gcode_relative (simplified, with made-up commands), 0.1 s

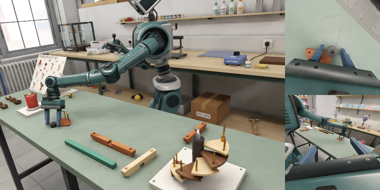R 325 -194 275, 17 98 -7, 92 -13 36, 110. L 621 411 21, 12 34 -93, 95 -31 0, 54. Base. Camera 205 1415 498, -5 -93 -35, -99 8 -8

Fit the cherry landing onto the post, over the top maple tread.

T2 G91 G1 X0.0 Y0.2 Z-0.4 A0.0 B0.0 C0.0 S20.9
